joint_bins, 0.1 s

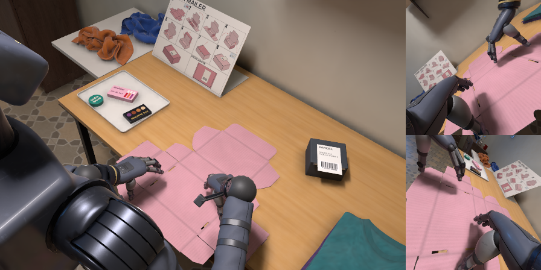R joints 8 27 -17 106 49 -72 -32, 461 -166 822, -1 1 -100, 58 81 0, 96, tips 15 -12 123, 21 106 124, 4 106 125, -13 107 122, -28 104 102. L joints -2 24 -54 124 -29 -65 52, 380 35 838, 30 -7 -95, -93 21 -31, 96, tips 15 12 123, 21 -106 124, 4 -106 125, -13 -107 122, -28 -104 102. Torso joints 752. Base. Camera -72 -449 1752, 58 37 -73, 57 -82 4

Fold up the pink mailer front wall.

133 128 123 124 135 126 116 255 128 128 128 128 128 128 128 128 128 128 128 128 128 128 128 121 126 124 126 111 133 135 255 128 128 128 128 128 128 128 128 128 128 128 128 128 128 128 128 128 128 128
